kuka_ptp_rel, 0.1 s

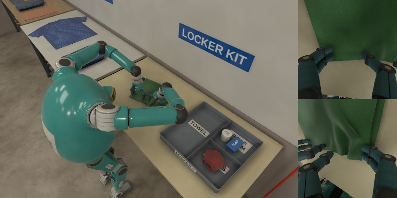R joints 78 52 -81 97 -80 55 -47, 442 -66 839, -8 43 -90, 17 -88 -44, 67, tips 0 -43 145, 12 41 147, -12 41 147. L joints 86 43 -87 103 -99 72 0, 416 78 827, 0 -1 -100, 19 -98 1, 68, tips 0 43 146, 12 -42 147, -12 -42 146. Torso joints 478. Base. Camera -166 -784 1856, 43 55 -72, 76 -64 -3

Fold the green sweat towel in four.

R: PTP_REL {A1 0.02, A2 -0.05, A3 0.01, A4 -0.09, A5 0.03, A6 0.03, A7 -0.04}
R: GRIP(68.4)
R: SET_middle({middle_x 0.0, middle_y -0.1, middle_z -1.2})
L: PTP_REL {A1 -0.05, A2 0.01, A3 -0.02, A4 -0.09, A5 -0.02, A6 -0.06, A7 -0.10}
L: GRIP(68.6)
